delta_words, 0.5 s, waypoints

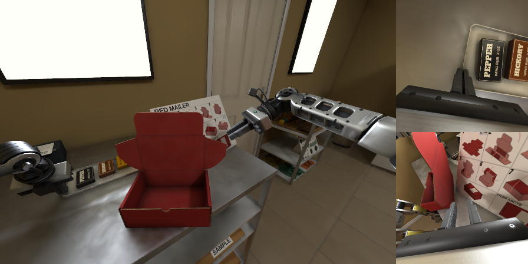R 120 211 426, -81 58 -4, -4 1 100, 25. L -471 378 328, -21 91 35, 85 0 53, 2. Base. Camera 1257, 0 43 90, 100 0 0

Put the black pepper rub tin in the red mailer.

R right 0 L up 4 tipaway 0 open 24
